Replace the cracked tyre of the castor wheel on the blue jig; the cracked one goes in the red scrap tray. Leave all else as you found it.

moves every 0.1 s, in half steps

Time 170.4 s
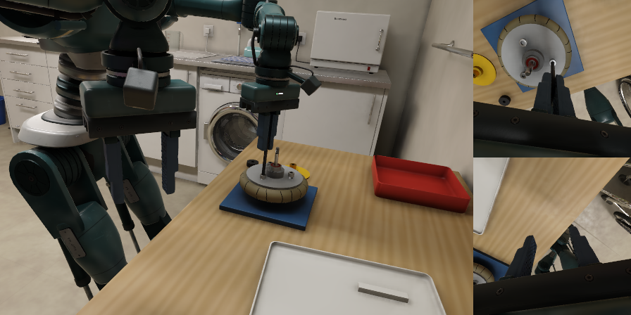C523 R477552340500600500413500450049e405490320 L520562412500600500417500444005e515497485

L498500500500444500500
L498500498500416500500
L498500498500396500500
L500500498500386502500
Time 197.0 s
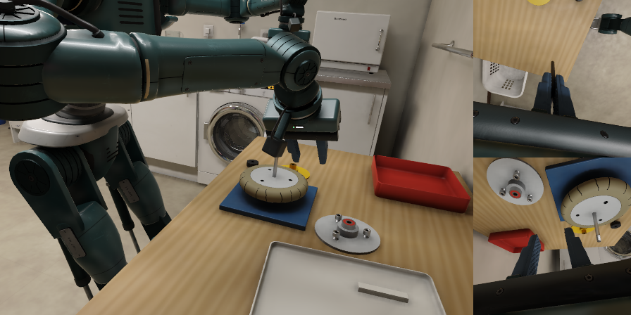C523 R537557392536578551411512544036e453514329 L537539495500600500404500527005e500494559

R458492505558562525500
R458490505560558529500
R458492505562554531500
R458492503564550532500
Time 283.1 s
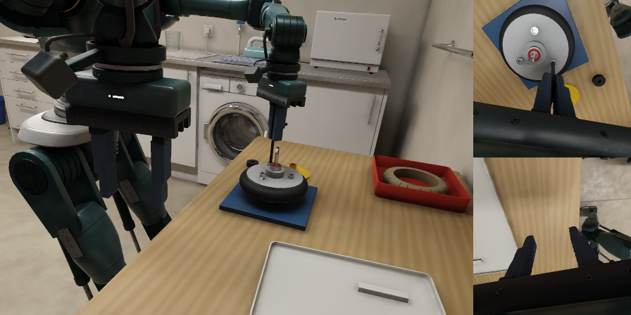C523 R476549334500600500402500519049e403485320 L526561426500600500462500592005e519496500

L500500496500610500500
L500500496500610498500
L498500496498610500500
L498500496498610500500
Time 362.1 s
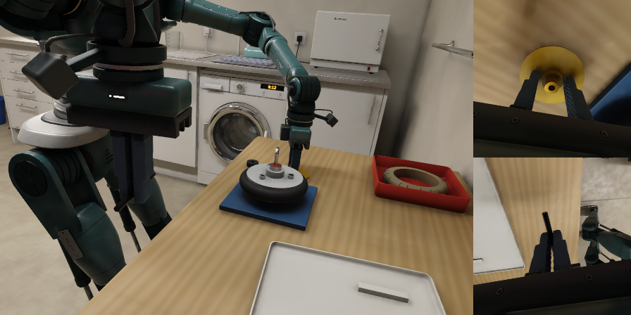C523 R477549334500600500402500519006e403486320 L545593455500600500494500400037e517508518

L500500500500500500496
hold
L500500500500500500496
hold
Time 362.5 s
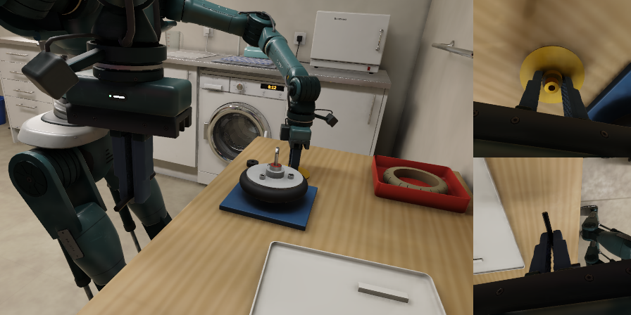C523 R477549334500600500402500519006e403486320 L545593455500600500494500400028e517508518

L500500500500500500496
hold
L500500500500500500496
hold
L500500500500500500496
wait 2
L500478500
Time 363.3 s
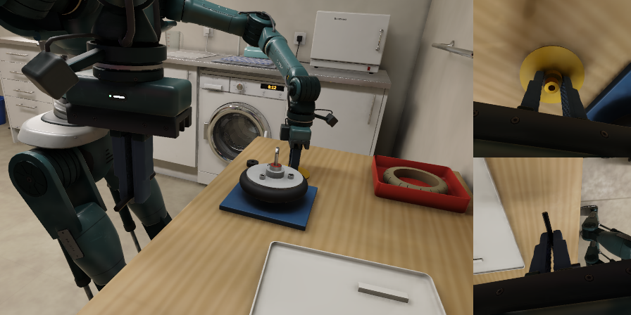C523 R477549334500600500402500519006e403486320 L545593455500600500494500400026e517508518

L500454500
L502426500
L500408500
L495398495
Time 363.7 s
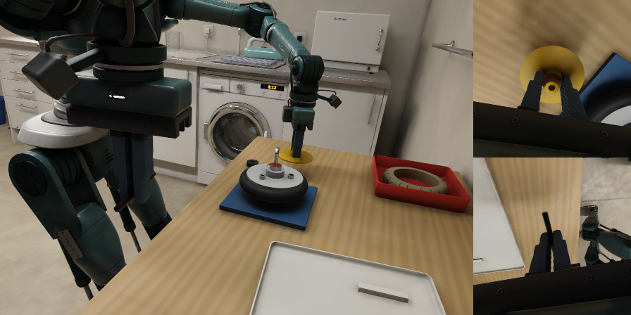C523 R477549334500600500402500519006e403486320 L545581455500600500494500400026e518500521

L488400483e504442500
L471418459
L454442435
L444470420
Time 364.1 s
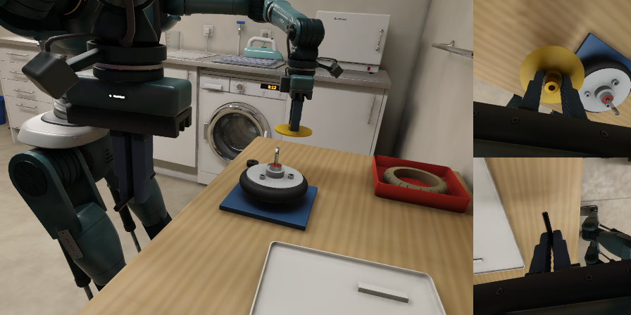C523 R477549334500600500402500519006e403486320 L539560447500600500494500400026e519491517

L444492420
L454500435
L468500456
L483500478
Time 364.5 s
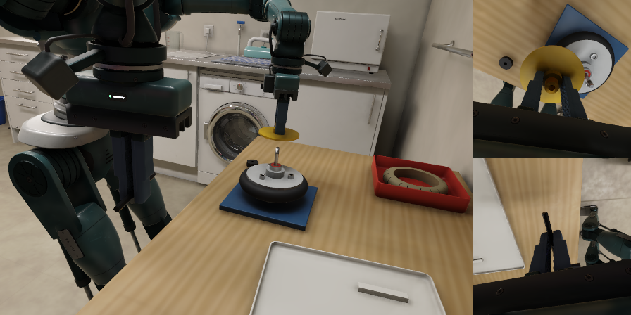C523 R477549334500600500402500519006e403486320 L529559432500600500494500400026e519490506

L495500493
hold
hold
L498500484
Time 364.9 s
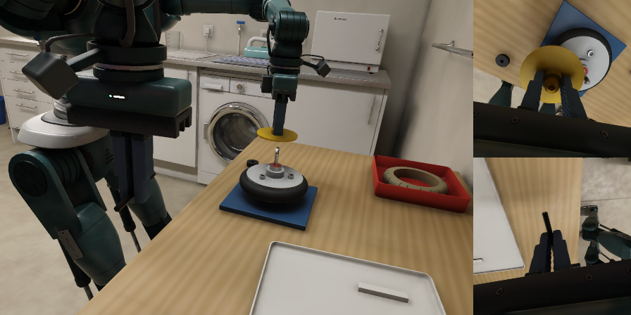C523 R477549334500600500402500519006e403486320 L528559431500600500494500400026e519491505

L498502466
L496502450
L495502444
L496504450
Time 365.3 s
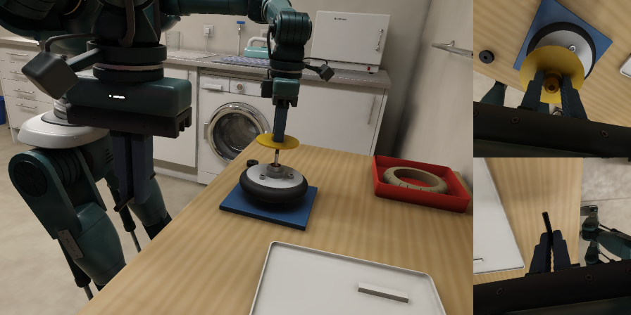C523 R477549334500600500402500519006e403486320 L527560420500600500494500400026e518492495

L498506464
L498504480
hold
hold
hold
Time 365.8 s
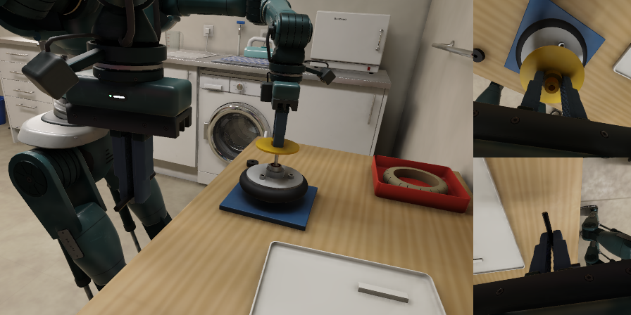C523 R477549334500600500402500519006e403486320 L527560417500600500494500400026e517493490

hold
hold
L500504500
L500508500
L500510500
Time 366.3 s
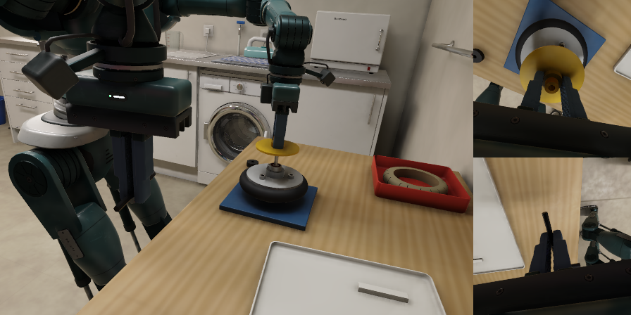C523 R477549334500600500402500519006e403486320 L527562417500600500494500400026e517493490

L500512500500500500505
L500510500
L500510500
L500510500
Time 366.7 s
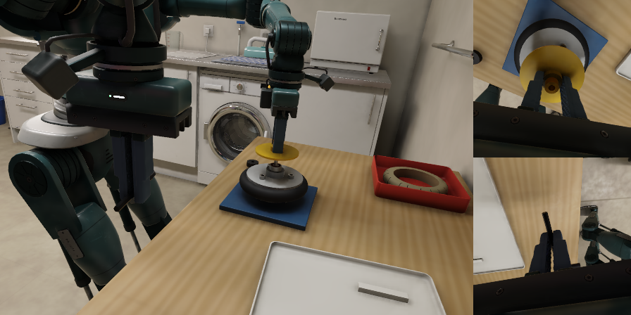C523 R477549334500600500402500519006e403486320 L527564417500600500494500400025e517495490

L500510500
L500510500
L500510500
hold
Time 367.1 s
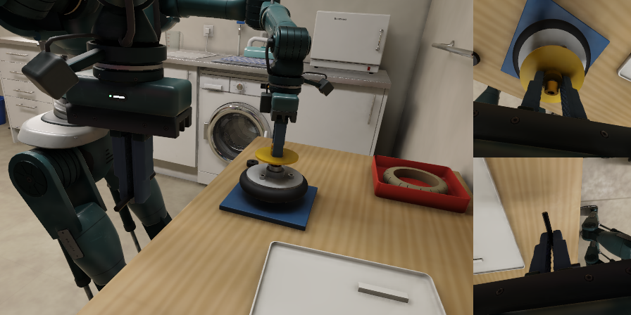C523 R477549334500600500402500519006e403486320 L527566417500600500494500400025e517496490

hold
hold
L500504500
L502508500
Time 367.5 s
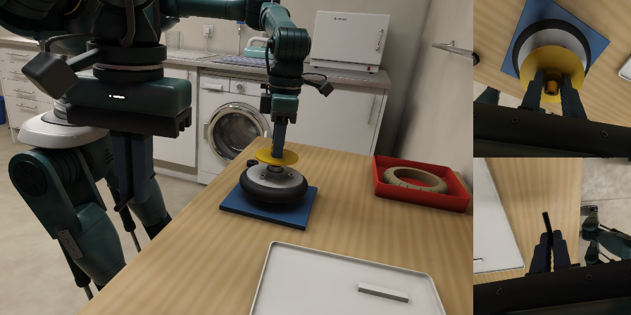C523 R477549334500600500402500519006e403486320 L527567417500600500494500400025e517496490

L502510500
L500508500
L500512500
L500514500
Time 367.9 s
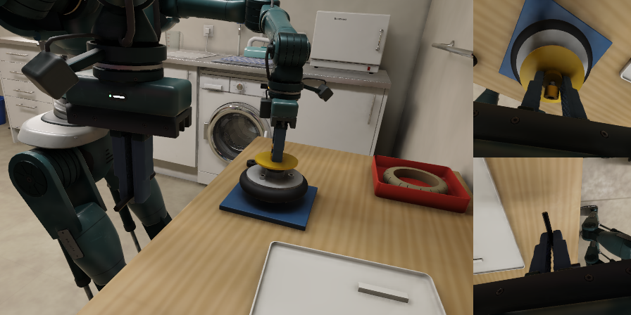C523 R477549334500600500402500519006e403486320 L527569417500600500494500400025e517497489

L500514500
L498512500
hold
hold
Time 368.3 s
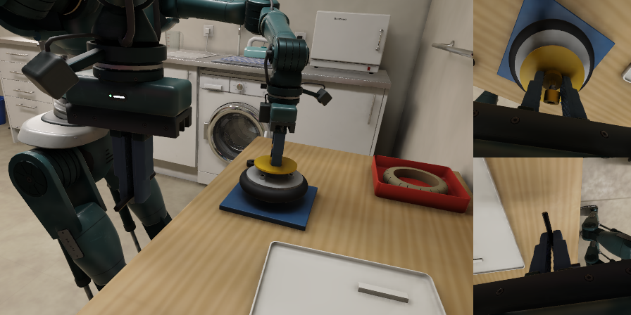C523 R477549334500600500402500519006e403486320 L527571417500600500494500400025e517499489

hold
L500492500
L500484500
L500480500
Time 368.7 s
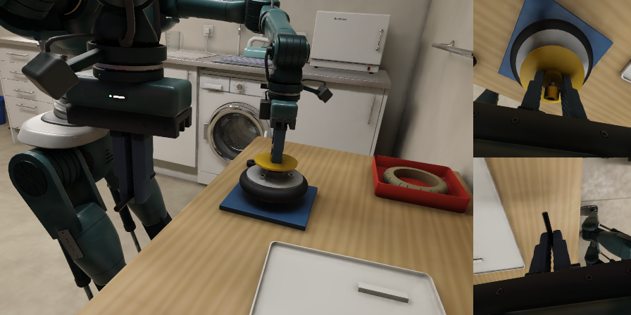C523 R477549334500600500402500519006e403486320 L527569417500600500494500400025e517498489

L500482500
L500488500
hold
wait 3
L498502500
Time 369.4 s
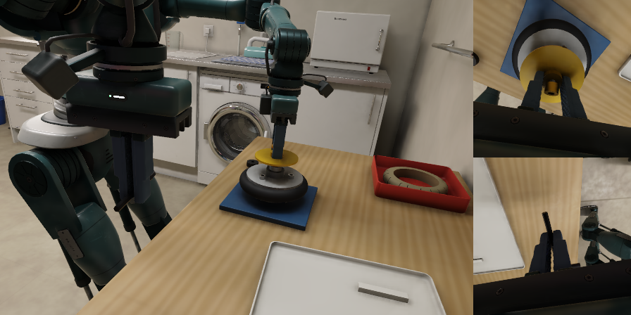C523 R477549334500600500402500519006e403486320 L527567417500600500494500400025e517496489

L498506500
L498510500
L498512500
L498514500
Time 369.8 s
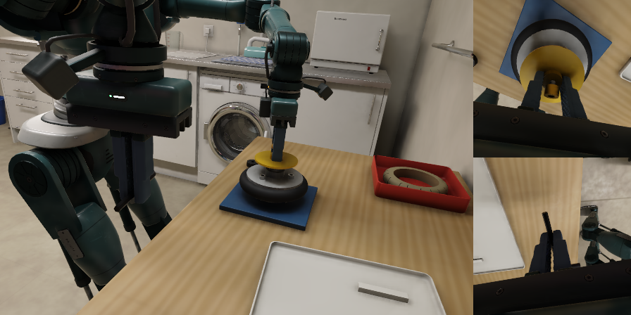C523 R477549334500600500402500519006e403486320 L527568417500600500494500400025e517497489

L500516500
L500514500
hold
hold
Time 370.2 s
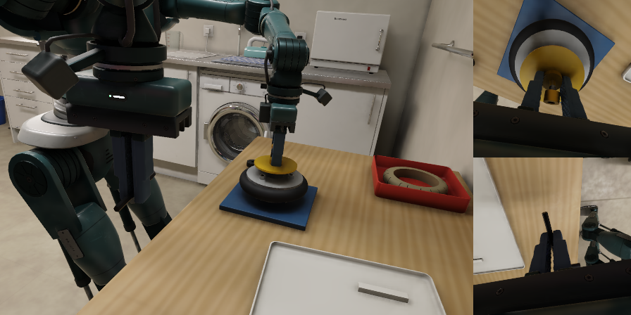C523 R477549334500600500402500519006e403486320 L527571417500600500494500400025e517499489

L500492500
L500484500
L500480500
L500482500
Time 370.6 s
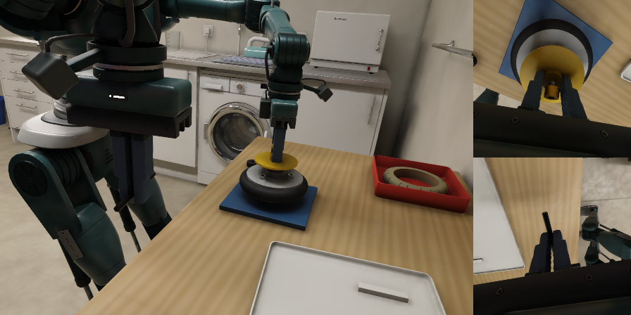C523 R477549334500600500402500519006e403486320 L527568417500600500494500400025e517497489

L500488500
hold
hold
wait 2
L500502498
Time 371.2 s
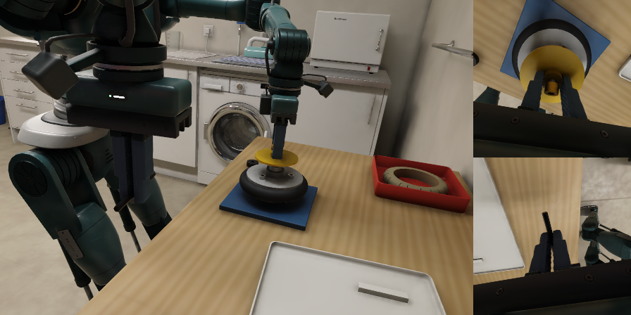C523 R477549334500600500402500519006e403486320 L527567417500600500494500400025e517496489

L500504498
L500508500
L500512500
L500516500
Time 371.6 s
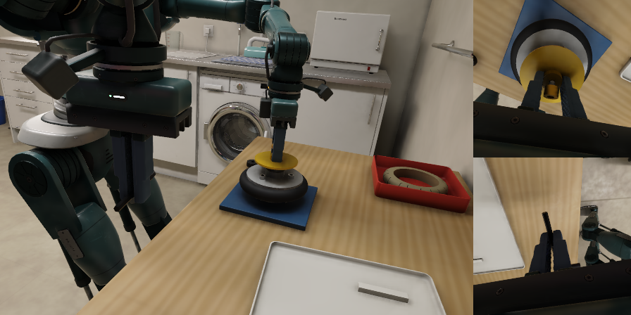C523 R477549334500600500402500519006e403486320 L527569417500600500494500400025e517497489

L500514500
L500512502
hold
L500502500
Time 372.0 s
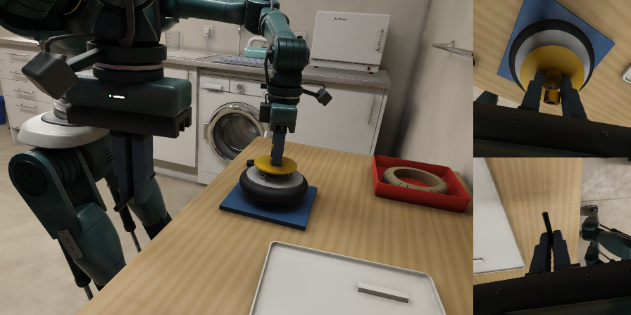C523 R477549334500600500402500519006e403486320 L527571417500600500494500400025e517499489

hold
hold
L500492500
L500484500
L500480500
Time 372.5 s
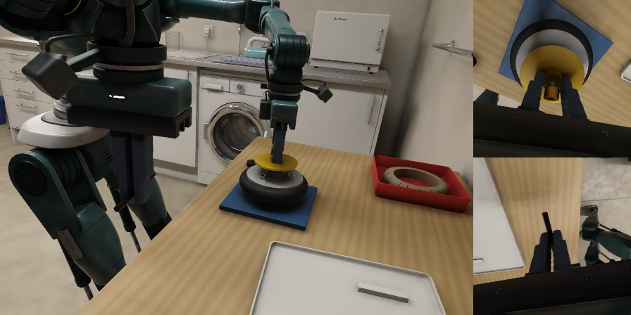C523 R477549334500600500402500519006e403486320 L527569417500600500494500400025e517498489

L500482500
L500488500
hold
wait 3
L500502502
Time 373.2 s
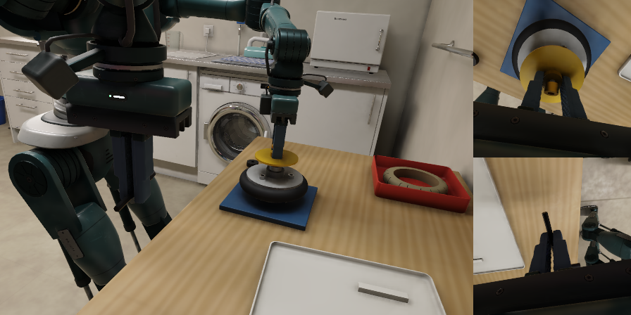C523 R477549334500600500402500519006e403486320 L527567417500600500494500400025e517496489

L500506502
L500510502502500500500
L500512500
L500514500
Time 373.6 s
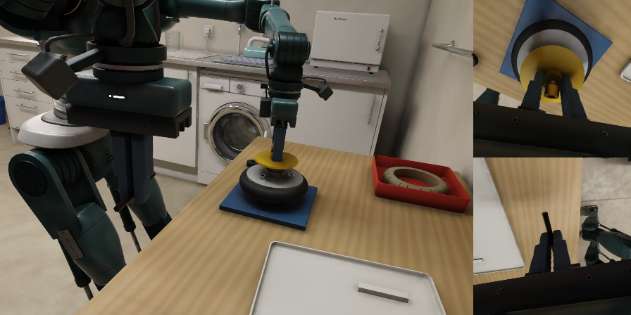C523 R477549334500600500402500519006e403486320 L527569417500600500494500400025e517497489

L500514500
L500512500
L498508500
hold
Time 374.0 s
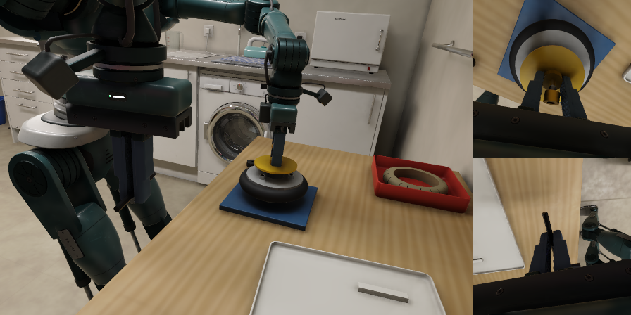C523 R477549334500600500402500519006e403486320 L527571417500600500494501400025e517499489

hold
L500492500
L500484500
L500480500
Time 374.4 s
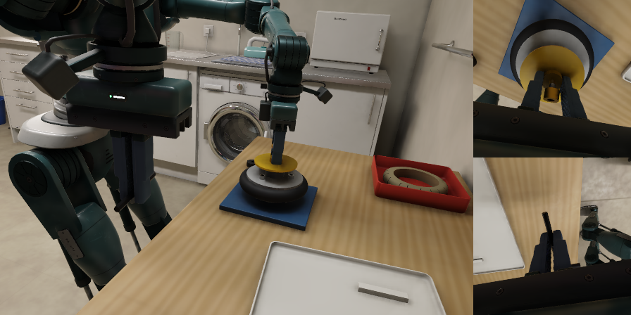C523 R477549334500600500402500519006e403486320 L527569417500600501494501400025e517498489

L500482500
L500488500
hold
hold
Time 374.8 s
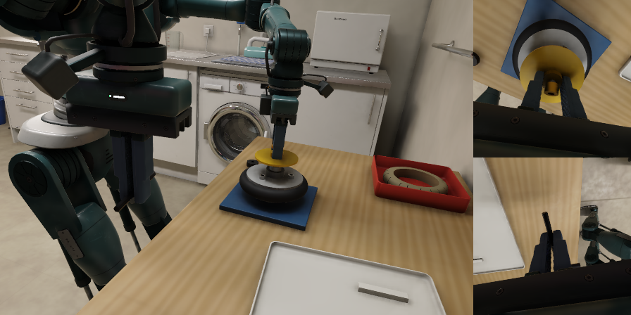C523 R477549334500600500402500519006e403486320 L527567417500600501494501400025e517496489

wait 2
L498500500
L498504500
L498510500
L498514500
L500514500
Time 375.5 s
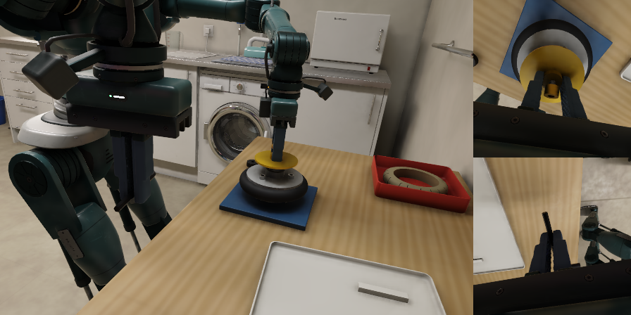C523 R477549334500600500402500519006e403486320 L527569417500600500494500400025e517497489

L500514500
L500512500
L500508500
hold
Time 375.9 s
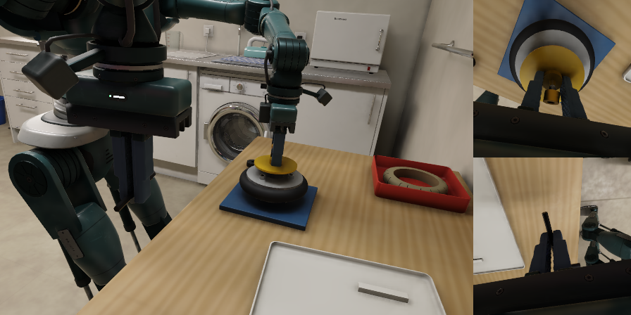C523 R477549334500600500402500519006e403486320 L527571417500600501494501400025e517499489

hold
L500494500
L500486500
L500480500
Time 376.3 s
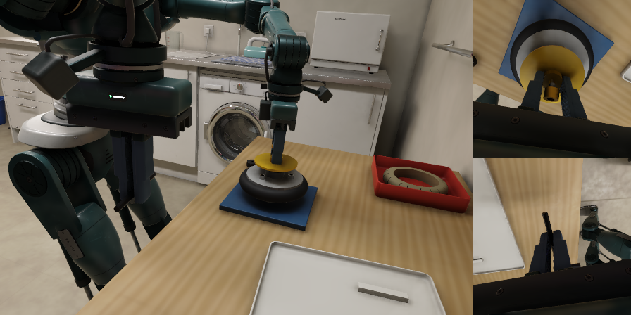C523 R477549334500600500402500519006e403486320 L527569417500600500494500400025e517498489

L500482500
L500488500
L500492500
L500492500
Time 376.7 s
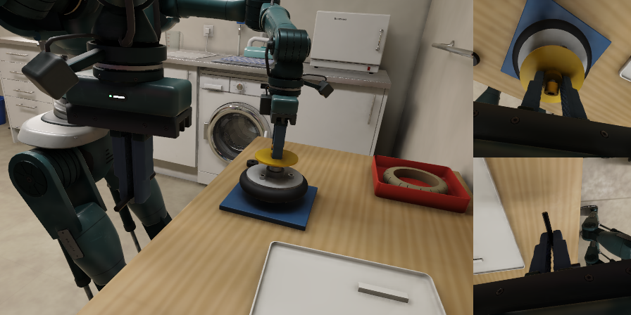C523 R477549334500600500402500519006e403486320 L527567417500600501494501400025e517497489

L500494500
L500496500
L500496500
L500496500
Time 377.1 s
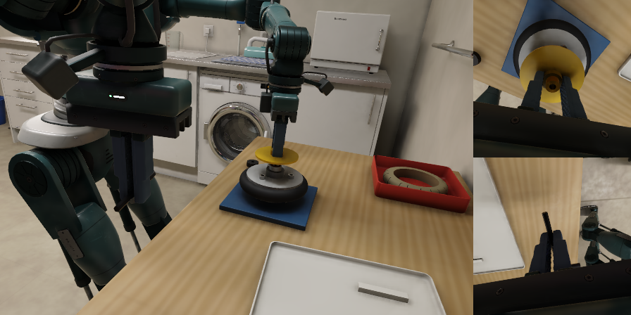C523 R477549334500600500402500519006e403486320 L527566417500600501494501400025e517496489

hold
L500498500
L500496500
hold
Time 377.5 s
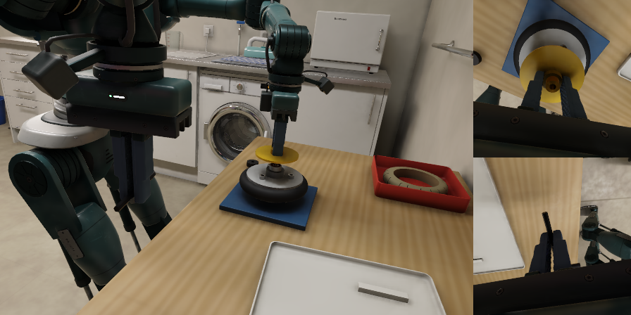C523 R477549334500600500402500519006e403486320 L527565417500600501494501400025e517496489

hold
hold
L500500500502500502500
L500500500504500503500
L500500498506500503500
